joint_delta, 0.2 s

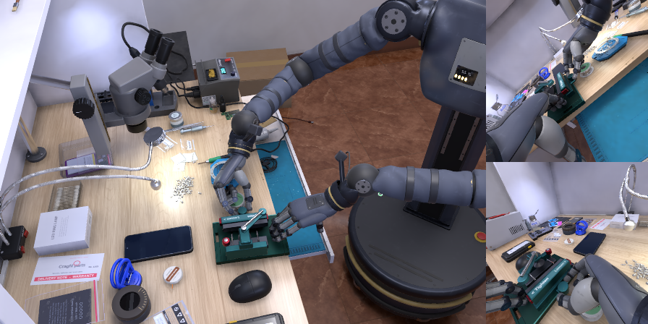R joints 13 49 -8 90 65 -42 41, 607 -367 37, 32 65 -69, 90 -44 1, 13, tips 16 27 124, 15 67 125, 7 44 74, -10 40 66, -21 39 60. L joints 69 -6 -88 64 47 -41 31, 572 -225 17, 12 -13 -98, -63 76 -18, 96, tips 15 12 123, 21 -106 124, 4 -107 125, -13 -107 122, -28 -104 102. Torso joints 592. Camera 1154 74 923, -55 -43 -71, -57 82 -5

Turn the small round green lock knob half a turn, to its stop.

R507498496490504499493487t499505500i500493500m500500500r500500500l500500499 L498477488449562481450493t500500500i500500500m502528502 T499
